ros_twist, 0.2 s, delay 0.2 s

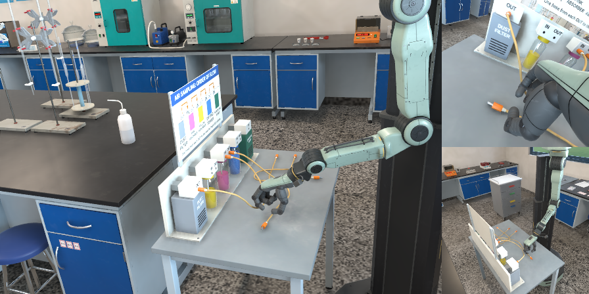R 379 -311 49, 23 -7 -97, 27 -95 13, 13, tips 22 34 129, 23 79 130, 8 52 90, -13 48 79. Base. Camera 1372 593 895, -61 -69 -39, -72 69 -9

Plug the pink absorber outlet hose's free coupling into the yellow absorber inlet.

twist: {linear: {x: -0.002, y: 0.000, z: -0.003}, angular: {x: -0.01, y: 0.02, z: 0.01}}
gripper: {position: 0.013}
thumb: {thumb_x: 0.000, thumb_y: 0.000, thumb_z: 0.000}
index: {index_x: 0.000, index_y: 0.000, index_z: 0.000}
middle: {middle_x: 0.000, middle_y: 0.000, middle_z: 0.000}
ring: {ring_x: 0.000, ring_y: 0.000, ring_z: 0.000}
cmd_vel: {linear: {x: 0.000, y: 0.000}, angular: {z: 0.00}}
